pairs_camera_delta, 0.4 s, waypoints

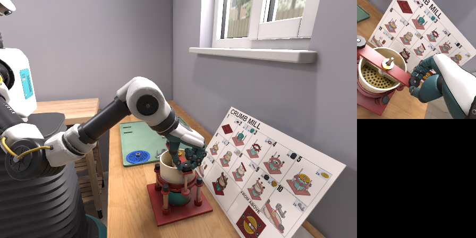R 19 123 516, -1 93 36, 93 -12 36, 20, tips 14 30 124, 24 65 125, 6 65 124, -10 40 61, -21 40 55. Base. Camera 490, 1 -93 -36

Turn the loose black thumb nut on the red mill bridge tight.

position x=+0 y=-1 z=+1 rotation rx=-0.4 ry=+46.2 rz=+17.4 grip=-15 thumb thumb_x=+4 thumb_y=+13 thumb_z=-4 index index_x=-1 index_y=-8 index_z=-2 middle middle_x=+0 middle_y=-4 middle_z=-1 ring ring_x=+0 ring_y=+1 ring_z=-4 little little_x=+0 little_y=+1 little_z=-3 | base forward=+0 left=+0 turn_left=-0.1
